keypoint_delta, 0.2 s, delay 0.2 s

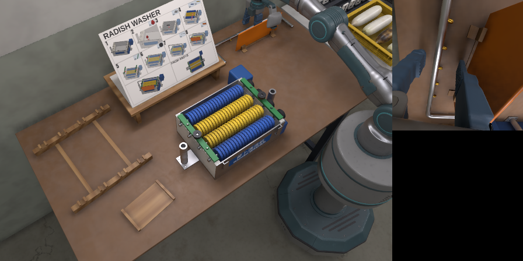R 289 1138 1258, 7 99 -9, 56 -11 -82, 64. Base. Camera 1172, 0 86 52, 100 0 0

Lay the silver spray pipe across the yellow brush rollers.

R498519503510500484495499506 B500500500
